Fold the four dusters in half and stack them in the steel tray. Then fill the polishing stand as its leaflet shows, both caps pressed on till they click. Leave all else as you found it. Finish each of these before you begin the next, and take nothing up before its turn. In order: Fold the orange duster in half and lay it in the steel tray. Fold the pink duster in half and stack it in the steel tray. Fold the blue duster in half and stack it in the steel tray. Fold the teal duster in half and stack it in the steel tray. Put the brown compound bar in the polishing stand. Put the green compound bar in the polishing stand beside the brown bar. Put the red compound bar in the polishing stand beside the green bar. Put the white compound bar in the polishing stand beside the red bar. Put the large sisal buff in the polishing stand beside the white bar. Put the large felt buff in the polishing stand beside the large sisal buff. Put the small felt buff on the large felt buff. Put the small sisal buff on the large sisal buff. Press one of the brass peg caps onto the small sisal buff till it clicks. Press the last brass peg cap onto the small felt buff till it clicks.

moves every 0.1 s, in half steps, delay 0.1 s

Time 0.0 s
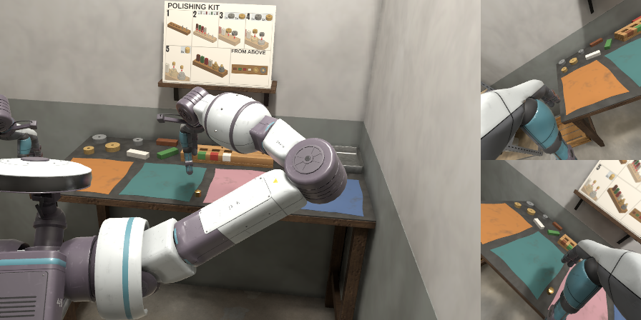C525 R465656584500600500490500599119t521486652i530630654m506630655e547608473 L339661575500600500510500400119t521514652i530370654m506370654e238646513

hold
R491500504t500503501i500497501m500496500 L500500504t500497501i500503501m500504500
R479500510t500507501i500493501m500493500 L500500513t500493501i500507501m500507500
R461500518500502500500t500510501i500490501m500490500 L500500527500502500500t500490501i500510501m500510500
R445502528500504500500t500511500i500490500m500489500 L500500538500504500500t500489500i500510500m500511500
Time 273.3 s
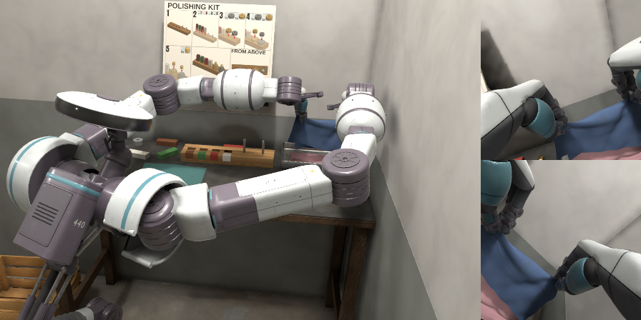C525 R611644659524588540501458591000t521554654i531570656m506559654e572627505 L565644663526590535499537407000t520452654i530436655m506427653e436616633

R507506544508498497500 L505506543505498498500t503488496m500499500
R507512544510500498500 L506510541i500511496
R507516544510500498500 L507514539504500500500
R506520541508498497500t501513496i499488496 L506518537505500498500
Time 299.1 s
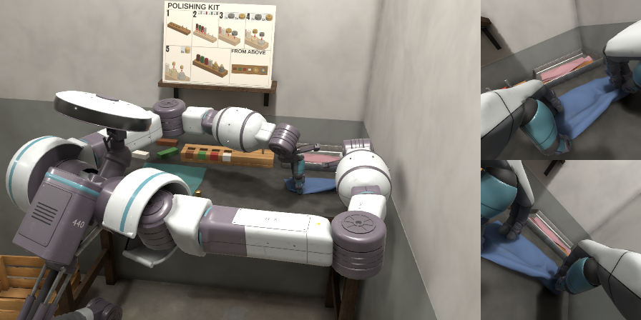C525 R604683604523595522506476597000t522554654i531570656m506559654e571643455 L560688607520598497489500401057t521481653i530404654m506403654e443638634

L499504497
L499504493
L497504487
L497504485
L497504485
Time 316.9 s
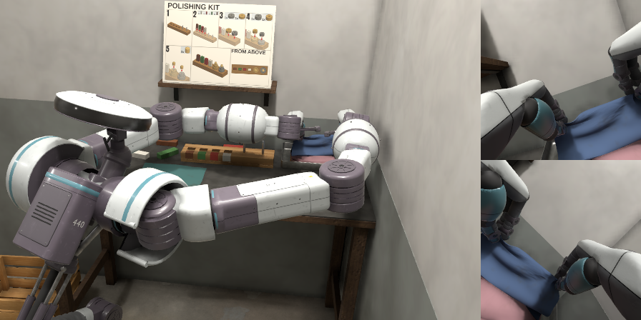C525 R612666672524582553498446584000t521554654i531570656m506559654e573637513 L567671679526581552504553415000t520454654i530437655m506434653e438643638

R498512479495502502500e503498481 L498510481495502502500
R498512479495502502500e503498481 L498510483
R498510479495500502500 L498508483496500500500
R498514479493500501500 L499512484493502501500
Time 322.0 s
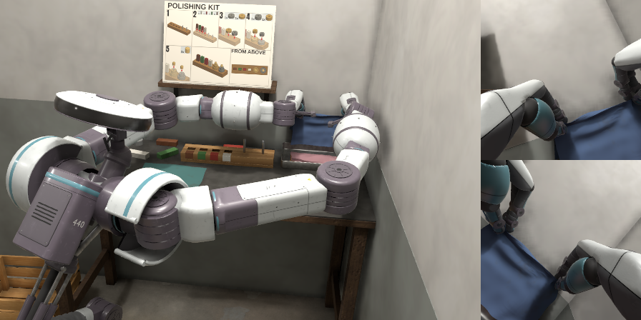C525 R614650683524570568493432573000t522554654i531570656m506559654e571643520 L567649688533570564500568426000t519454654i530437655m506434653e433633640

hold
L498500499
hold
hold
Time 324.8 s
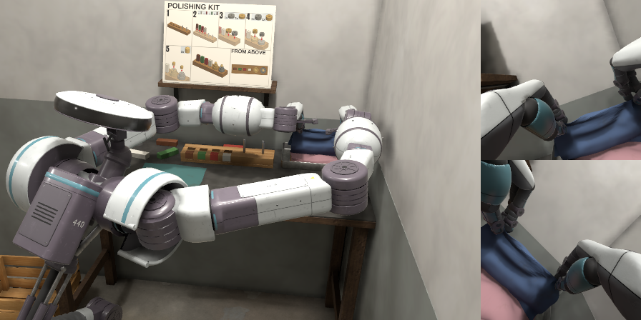C525 R612660668525580555497444583000t522554654i531570656m506559654e573635507 L565660673529580553500555416000t519454654i530437655m506434653e435637640

R499510493 L499514493
R500504496
hold
hold
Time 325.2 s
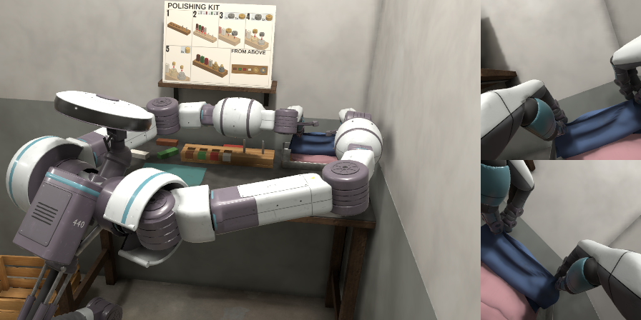C525 R612663666524582552497447585000t522554654i531570656m506559654e573635506 L565663672528581551500553415000t519454654i530437655m506434653e435639639

hold
hold
R499502497499502502500 L500506496498498499500
R496504494497502501500 L499510493e504496497
R497504492497500501500 L500514491497498501500e504500497
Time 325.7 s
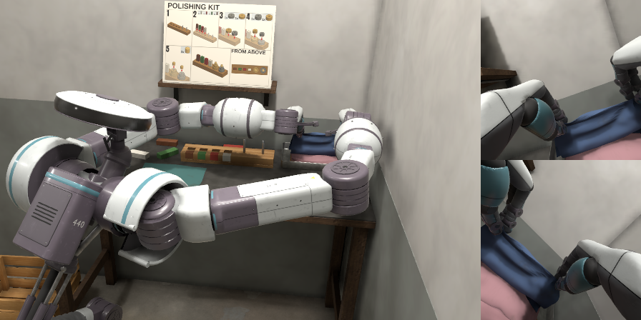C525 R612663666524582552498447585000t522554654i531570656m506559654e573635506 L565664671528582550501552415000t519454654i530437655m506434653e436639639

R497504492497500501500 L502514492497498501500e506506496
R497506496496502503500 L503516495496496500500
R497502501 L500512500
R497498510 L500508509
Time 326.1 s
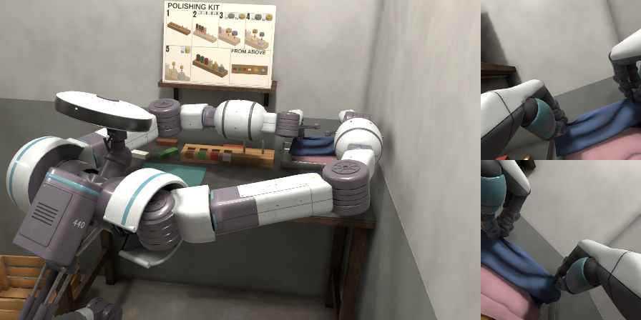C525 R611664664524584550499449586000t522554654i531570656m506559654e573634505 L565667670527583549503550414000t519454654i530437655m506434653e437640639

R502496519 L501504521
R502498526502500501500 L502502526503498499500
R505500525 L503504529
R503500524503500499500 L503504529
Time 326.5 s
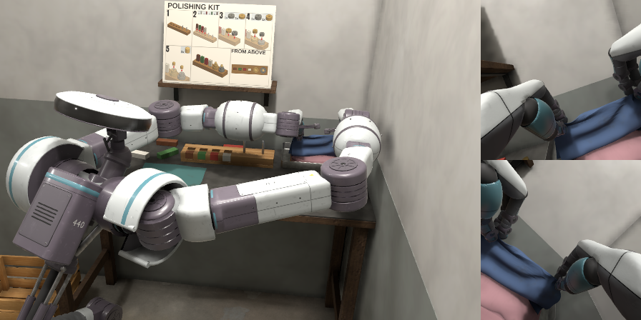C525 R611664669523583550499449586000t522554654i531570656m506559654e573634508 L566668674526582550504551414000t519454654i530437655m506434653e437641638

R503500524 L503502529502500501500
R501502521503500499500 L502502523503500499500e500496500
R501504516 L502506519503500499500
R501508507 L500508509
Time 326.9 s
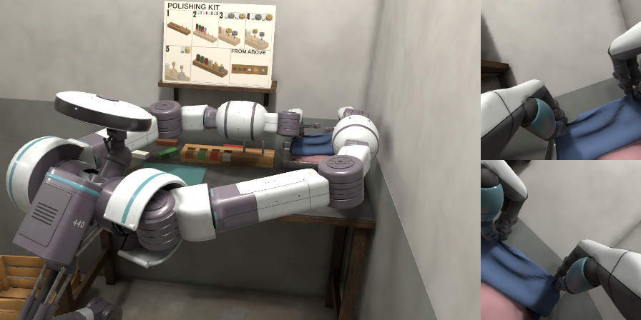C525 R612664673523583551499447585000t522554654i531570656m506559654e572635513 L566668680526582551504552415000t519454654i530437655m506434653e438641638

R502510501 L499512502
R502512496 L500512500
R499510497 L501512498
hold
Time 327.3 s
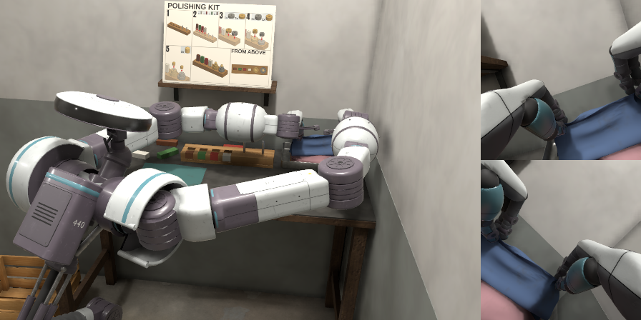C525 R612666674524582551499447585000t522554654i531570656m506559654e572636514 L566671680526582551504552415000t519454654i530437655m506434653e437642639

R500502500
hold
hold
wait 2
R500498496 L499498497
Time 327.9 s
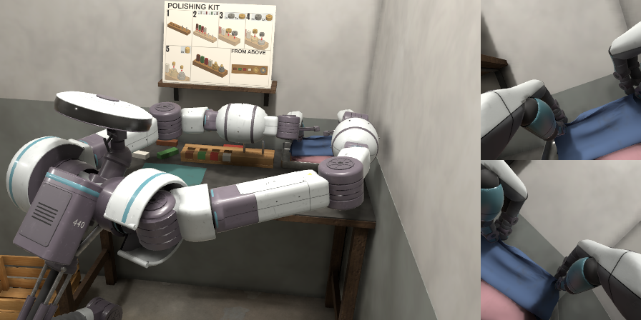C525 R612666674524582551499447585000t522554654i531570656m506559654e572636514 L567671680526582552504552415000t519454654i530437655m506434653e437643639

R499496493 L499496493
R499494488500498500500 L499496488
R499496484 L498496486
R499498479 L499496484
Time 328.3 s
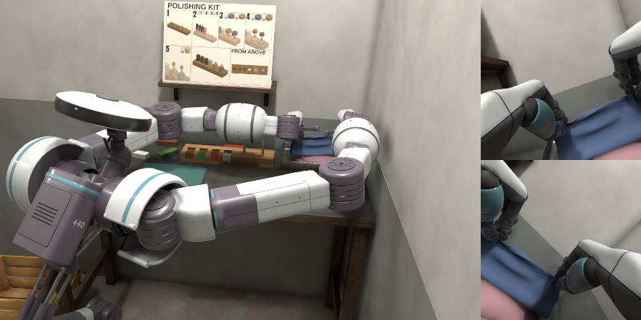C525 R612666672523582552498447585000t522554654i531570656m506559654e572636512 L566670678526582552504552415000t519454654i530437655m506434653e437643639

R498498479 L498496481497502501500
R498500479497500501500 L498500479
R498502479496500500500 L497502480496500500500
R498506479496500500500 L498506481495500502500e501496498
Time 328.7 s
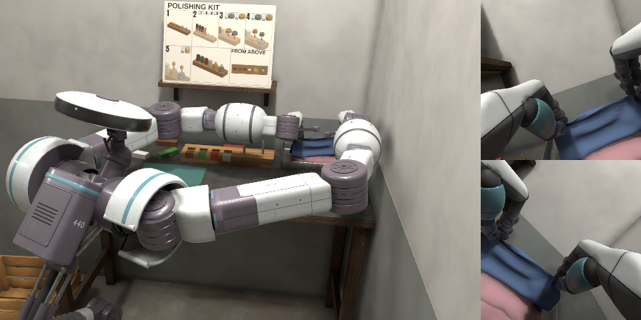C525 R611665667523583551498448585000t522554654i531570656m506559654e573635508 L566670674527582550503551414000t519454654i530437655m506434653e437643639

R499510479495502502500e502502483 L498510481495502502500e500496500
R499512479495502502500 L498510481495502502500
R498512483493500501500 L498512483
R498512483493500501500 L498512483496500500500
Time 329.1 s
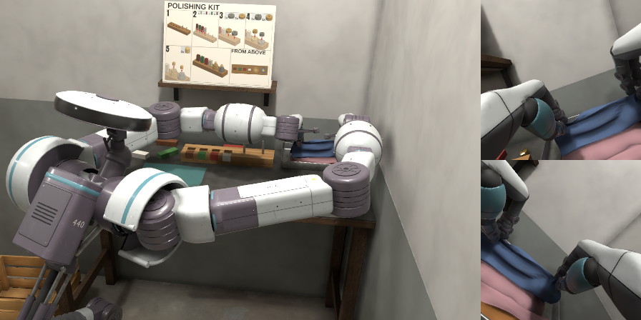C525 R611668662523585547499451587000t522554654i531570656m506559654e574635504 L565672670526584547502548412000t519454654i530437655m506434653e437643639

R498512483493502501500 L498512483493502501500
R498514481493502501500 L498512486493502501500
R498514483493502501500 L498510486495502502500
R499514484493502501500 L500512487495502502500
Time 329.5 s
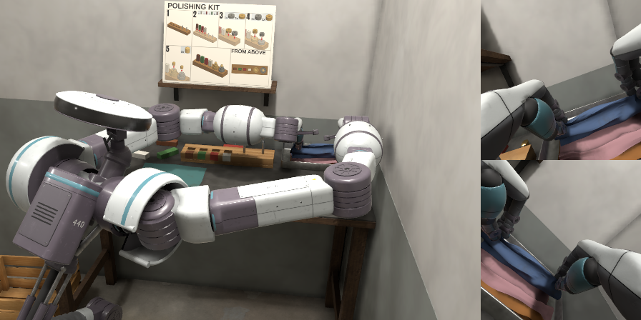C525 R610671658523587543501456590000t522554654i531570656m506559654e574634502 L565675667527586543501544410000t519454654i530437655m506434653e436644639

R499512484491500500500 L500512487493502501500
R498512486491500500500 L499512488493500501500
R497512489493502501500 L497510492493500501500
R497510492495502502500 L499508493496502500500
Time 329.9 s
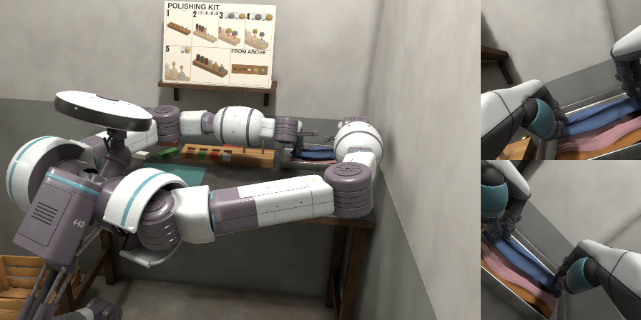C525 R610673655523590538501461592000t522554654i531570656m506559654e574633500 L565677664526588539500540408000t519454654i530437655m506434653e436646639

R499506493 L499504497497502501500
hold
L500500500498500499500
hold
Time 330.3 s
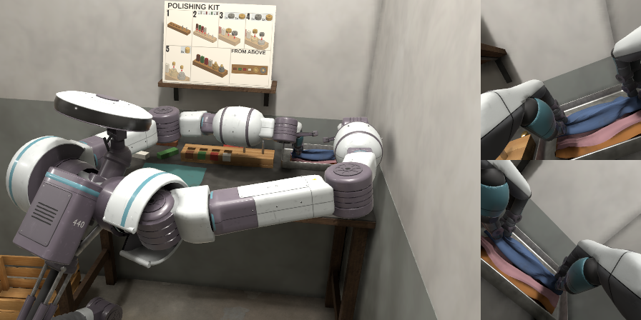C525 R610675654523590536502463593000t522554654i531570656m506559654e574633499 L564678663526589537499538408000t519454654i530437655m506434653e436647640

L500500500
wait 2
R500498500t501508497i499491497m500501500 L498496499t504479492i499513495m500501499
R498496499t500494499i499502498m500511501 L499494497t503494497i500495501m500492501
Rt500482500i499514499m499524501 Lt502512499i500482500m499483501e500490500
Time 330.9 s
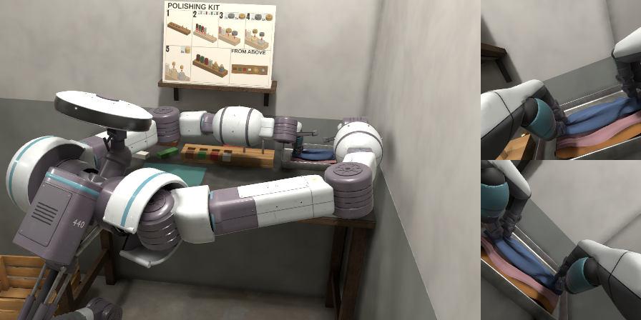C525 R610675654523591536502463593000t522554654i531570656m506560654e574633499 L564678663527589536499538407000t519454654i530437655m506434653e436647640

Rt501476500i499520500m499526501 Lt502518499i500475500m500482501
Rt500477500i500516500m500519500 Lt501521500i500476498m500485501
Rt500487499i500507499 Lt500512501i500487499
Lt500504501
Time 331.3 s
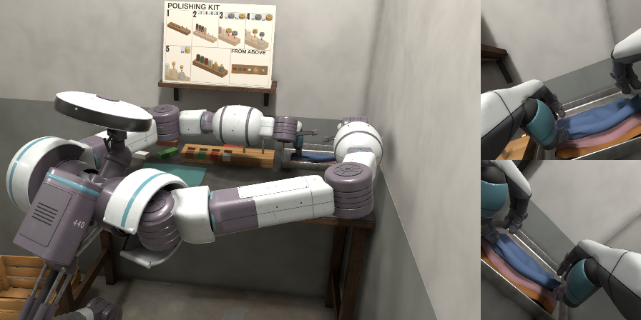C525 R610674654523591536502463593033t522533654i530588656m505585655e574633499 L564677662527589536499538407033t521469653i530415655m506415654e436646640

hold
Lt500499500
Rt500500501
hold
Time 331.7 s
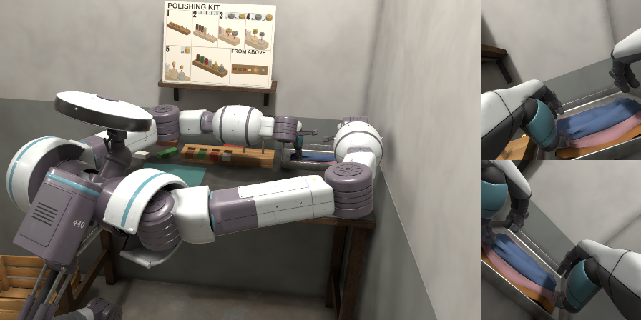C525 R610674654523590536502463593041t522527653i530589654m506589655e574633499 L564677662527589536499538407041t521473654i530411655m506411654e436646640

hold
hold
R501494498498500499500 L498496499
R501490498496502500500 L499488497497500501500
